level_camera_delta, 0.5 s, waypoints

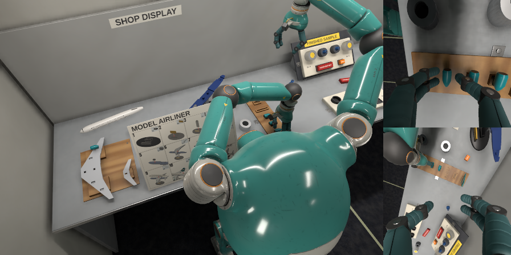R 377 571 842, 1 100 -1, -70 1 71, 52, tips 0 -35 146, 12 34 146, -12 34 147. L 383 893 656, 1 100 -6, -33 6 94, 29, tips 0 24 146, 12 -22 147, -12 -22 147. Base. Camera 930, -3 80 60, 100 3 0

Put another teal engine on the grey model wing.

R500500500500500500499t500501499i500500500m500500500 L500500500500500500471t500489500i500511500m500511500 B500500500
